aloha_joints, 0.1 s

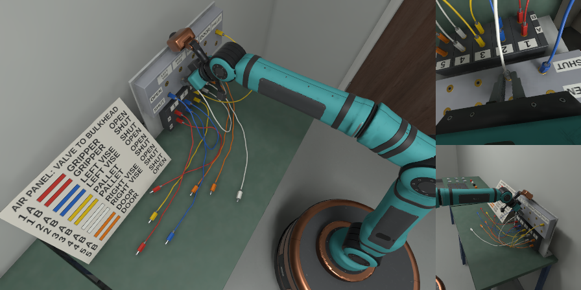R joints -5 8 85 1 43 -2, 896 80 218, 69 8 -72, -12 99 0, 14. Camera 429 518 897, 29 -39 -87, -78 -62 2
[-0.092, 0.143, 1.475, 0.025, 0.746, -0.038, 0.13]

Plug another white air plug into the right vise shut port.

[-0.092, 0.143, 1.474, 0.024, 0.749, -0.038, 0.24]
